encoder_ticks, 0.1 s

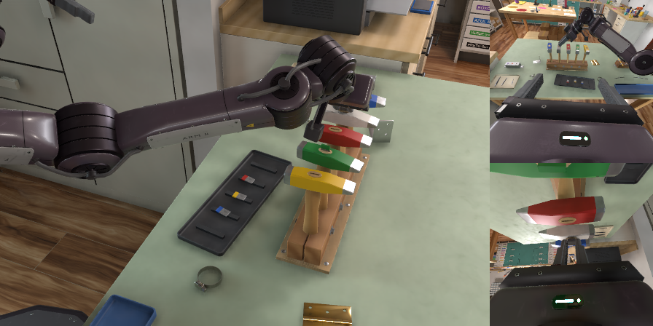R joints 62 -10 30 46 -28 -77 148, 785 -124 199, 47 49 -73, -73 68 -1, 14. L joints 16 44 21 144 -81 -5 -88, 430 141 346, 64 -67 -38, -72 -69 0, 110. Torso joints 709. Camera 366 -808 716, 24 73 -64, 94 -34 -3
2750,1939,2389,2568,1726,1170,3728,14,2231,2544,2291,3690,1123,1990,1048,110,709

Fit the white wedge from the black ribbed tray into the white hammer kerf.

2745,1946,2380,2550,1735,1178,3722,0,2236,2546,2284,3687,1124,1988,1049,110,708
